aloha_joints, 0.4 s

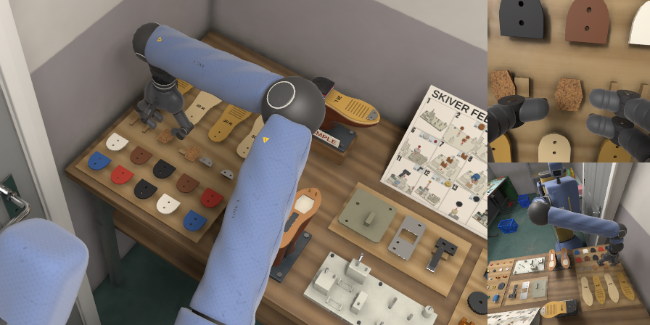R joints 114 7 -118 84 -68 26 92, 831 78 55, 0 0 -100, 27 96 0, 40, tips 0 -32 159, 15 30 160, -15 30 160. Torso joints 500. Base. Camera -167 -329 1384, 58 10 -81, 28 -96 8
[1.985, 0.122, -2.055, 1.464, -1.181, 0.450, 1.606, 0.26, 0.000, -0.032, 0.159, 0.015, 0.030, 0.160, -0.015, 0.030, 0.160, 0.500, 0.000, 0.000, 0.000]

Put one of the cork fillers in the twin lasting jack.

[1.982, 0.122, -2.056, 1.467, -1.178, 0.439, 1.611, 0.26, 0.000, -0.032, 0.159, 0.015, 0.030, 0.160, -0.015, 0.031, 0.160, 0.500, 0.000, 0.000, 0.000]
